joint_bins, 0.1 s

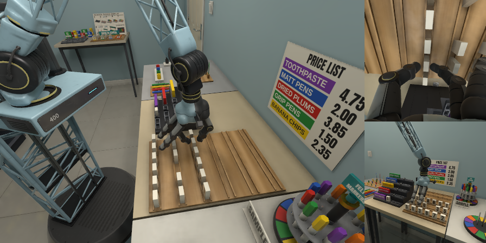R joints -31 36 -29 117 35 32 132, 642 76 65, 4 2 -100, -91 -41 -5, 22, tips 0 -24 176, 30 122 159, 0 22 178, -30 124 157. Torso joints 546. Base. Camera 748 -404 525, -23 76 -61, 96 27 -3

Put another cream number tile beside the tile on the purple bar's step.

128 129 129 128 129 127 127 37 128 128 128 128 128 128 128 128 128 128 128 128 128 128 128 128
